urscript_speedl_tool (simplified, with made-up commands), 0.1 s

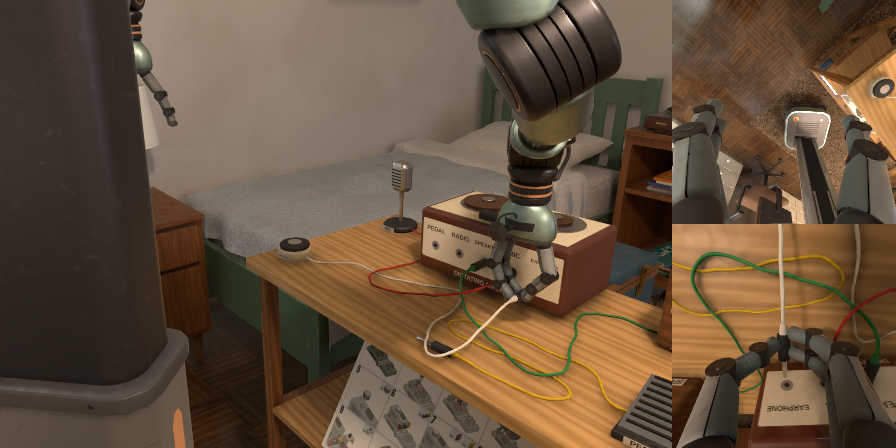R 280 409 823, 1 100 1, -67 0 74, 7, tips 0 -12 144, 12 12 146, -12 11 146. L -399 200 1176, 0 100 0, 99 0 -14, 126, tips 0 75 145, 12 -74 147, -12 -74 147. Base. Camera 476, 0 34 94, 100 1 0

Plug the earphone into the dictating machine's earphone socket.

right: speedl(in_tool([-0.021, 0.005, 0.000, 0.00, 0.00, -0.09]), a=5)
right: rq_move(255)
right: set_thumb([0.000, 0.000, 0.000])
right: set_index([0.000, 0.000, 0.000])
right: set_middle([0.000, 0.000, 0.000])
left: speedl(in_tool([0.000, 0.000, 0.000, 0.00, 0.00, 0.00]), a=5)
left: rq_move(0)
left: set_thumb([0.000, 0.000, 0.000])
left: set_index([0.000, 0.000, 0.000])
left: set_middle([0.000, 0.000, 0.000])
set_base([0.000, 0.000, 0.00])
